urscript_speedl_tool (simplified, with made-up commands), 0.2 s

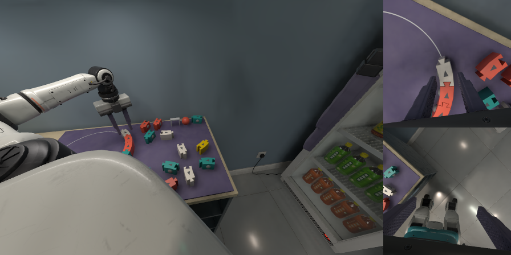R 245 152 94, 0 100 0, 70 0 -72, 128. L -332 416 479, 0 100 0, 74 1 68, 44. Base. Head 46 40. Camera 488, 0 64 76, 100 0 0

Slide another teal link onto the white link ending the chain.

right: speedl(in_tool([0.000, 0.000, 0.000, 0.00, 0.00, 0.00]), a=5)
right: rq_move(0)
left: speedl(in_tool([-0.129, 0.058, -0.061, -0.01, 0.01, 0.77]), a=5)
left: rq_move(167)
set_base([0.000, 0.000, 0.00])
set_head([0.00, 0.00])
